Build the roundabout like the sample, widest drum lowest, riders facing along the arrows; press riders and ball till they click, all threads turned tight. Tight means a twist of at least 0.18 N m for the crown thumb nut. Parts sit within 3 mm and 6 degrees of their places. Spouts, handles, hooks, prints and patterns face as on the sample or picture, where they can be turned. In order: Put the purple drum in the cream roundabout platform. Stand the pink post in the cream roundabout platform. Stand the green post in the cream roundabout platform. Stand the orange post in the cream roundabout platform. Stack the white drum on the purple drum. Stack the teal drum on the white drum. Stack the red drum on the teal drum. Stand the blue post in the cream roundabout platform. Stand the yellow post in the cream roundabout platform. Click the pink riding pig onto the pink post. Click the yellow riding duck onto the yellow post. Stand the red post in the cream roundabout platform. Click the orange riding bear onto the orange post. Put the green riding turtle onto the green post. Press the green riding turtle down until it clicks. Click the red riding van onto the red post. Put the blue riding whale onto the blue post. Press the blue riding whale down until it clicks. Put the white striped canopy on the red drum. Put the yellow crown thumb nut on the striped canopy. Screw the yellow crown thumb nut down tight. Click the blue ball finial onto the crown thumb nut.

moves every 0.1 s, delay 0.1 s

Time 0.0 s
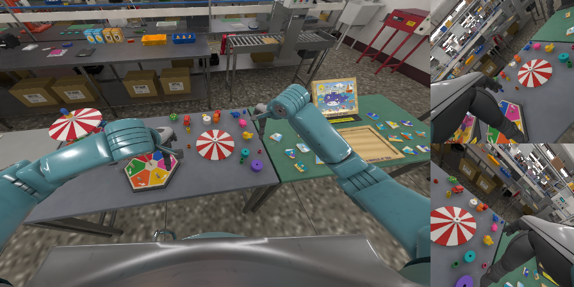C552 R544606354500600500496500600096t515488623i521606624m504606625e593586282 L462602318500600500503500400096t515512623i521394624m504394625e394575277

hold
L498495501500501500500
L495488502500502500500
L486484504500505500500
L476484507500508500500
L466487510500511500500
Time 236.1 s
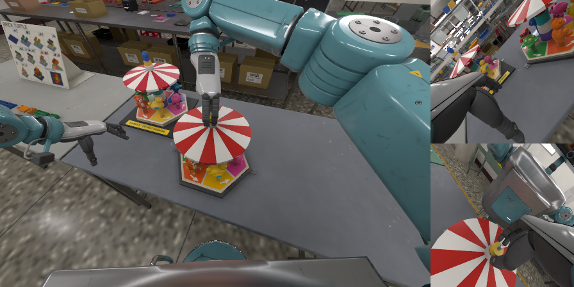C552 R497563322499600500501500400036t515521625i521572626m504572625e547523304 L414595317500600500453500412096t515512623i521394624m504394625e365545234

hold
R500500500500508500500t500505500i500495500m500497500
R500500500500518500500t500510500i500489500m500491500
R501500500500534500500t500513499i500486499m500488500e535498504
R500500500500548500500t500504500i500493499m500489500
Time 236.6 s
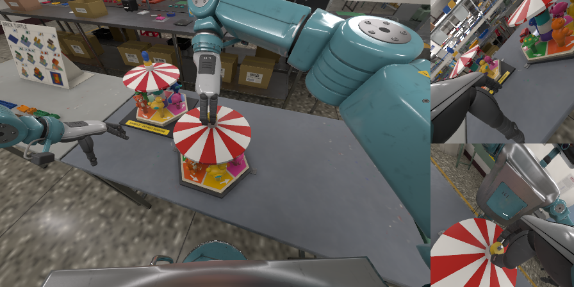C552 R497563322500600500482500402025t514526625i521566626m504566625e550524304 L414595317500600500453500412096t515512623i521394624m504394625e365545234

R500500500500555500500t502505498m500502499e558496498
R501501501500556500500t504512496i499493497m500502498
R501501501500556501500t504518495i499489496m500500498e554486487
R501500500500556501500m500497499
R500500499500553501500t504516496i499487496e534469479
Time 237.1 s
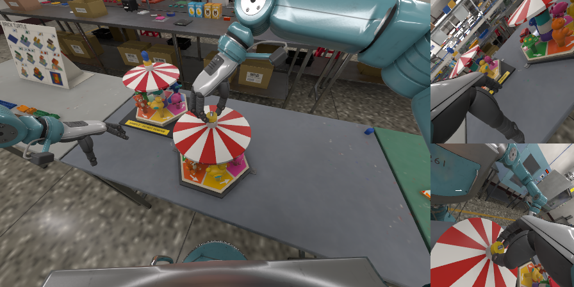C552 R497564323501600501407501463022t513528624i522566626m504565624e578520302 L414595317500600500453500412096t515512623i521394624m504394625e365545234

R500500499500550501500
R499499499500546501500e505452476
R499499499500542501500t505516496e490446474
R500500499500541500500
R500500499500540500500e464445469
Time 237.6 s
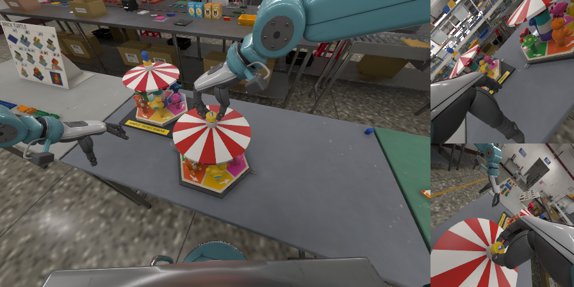C552 R497563322500600500412500547022t513528624i522565626m504564625e585498290 L414595317500600500453500412096t515512623i521394624m504394625e365545234

R500500500501540500500e462458474
R500500500501542499500e469480488
R500500500500547500500e474498503
R499500500501553500500e472510515
R499500500501556499500e467519522
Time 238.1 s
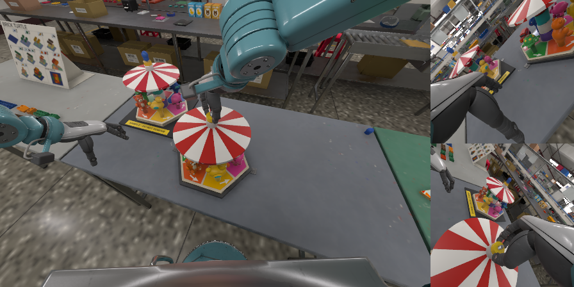C552 R497564322499600499473501596022t513528624i522566626m504564625e569482281 L414595317500600500453500412096t515512623i521394624m504394625e365545234

R499500501501556499500t506516496e459516516
R500500500500556499500
R499499500501553499500e457516508
R499500500501539499500e473521512
R500500500500524500500e487517510
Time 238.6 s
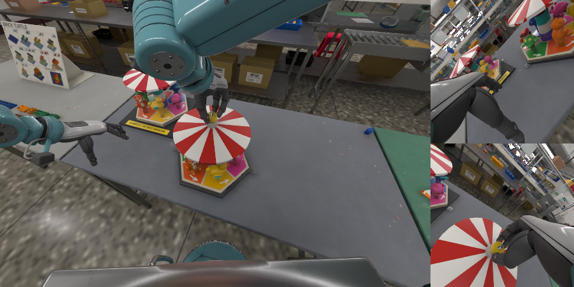C552 R497564322500600500566500575022t514528624i522566626m504564625e550490289 L414595317500600500453500412096t515512623i521394624m504394625e365545234

R500499500500511500500
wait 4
R500499501
hold
R500499501500501500500
hold
